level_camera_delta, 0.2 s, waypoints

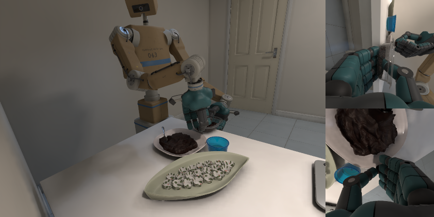R 140 318 669, 12 97 19, -14 -17 98, 3, tips 0 -20 180, 43 8 184, 14 8 184, -14 8 184, -43 8 184. L 228 397 825, -60 21 -77, -12 -98 -17, 0, tips 0 12 180, 43 -10 184, 14 -10 184, -14 -10 184, -43 -10 184. Camera 403, -3 33 94, 100 8 0

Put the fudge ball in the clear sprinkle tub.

R523499553489470489498t500500500i500499500m500500500r500499500l500499500 L500500500501500499501t500488495i500505498m500505498r500505498l500505498
